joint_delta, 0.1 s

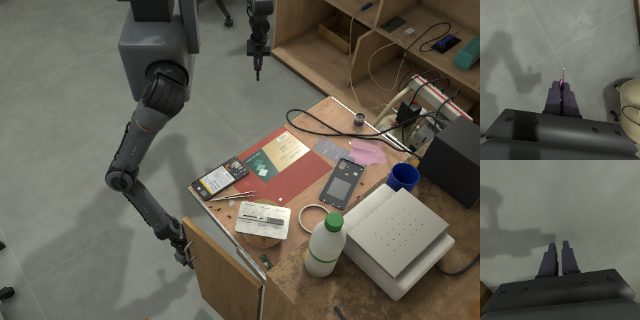R joints -37 13 9 67 -11 -23 44, 58 -423 52, 14 -10 -98, 61 79 1, 13. L joints 99 60 -108 137 -80 -4 76, 323 260 537, 0 0 -100, 100 0 0, 8. Torso joints 13. Camera 291 -1099 1696, -2 60 -80, 100 2 -1

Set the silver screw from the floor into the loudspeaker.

R497480485453591618459500 L500500500498500501498498
